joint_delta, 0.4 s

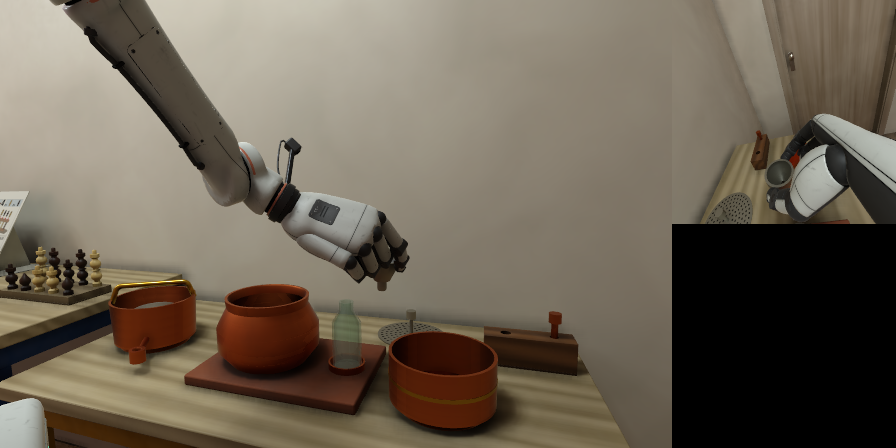R joints -26 11 123 108 -52 16, 677 117 220, 70 20 -68, 28 -96 1, 30, tips 21 31 177, 22 102 178, 9 64 89, -14 61 79, -32 59 72. Torso joints 413. Camera 204 -403 371, 58 80 -12, 81 -59 -2

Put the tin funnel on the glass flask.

R441493523536447541485t501516497i502486497m500500500r500500500l501500501
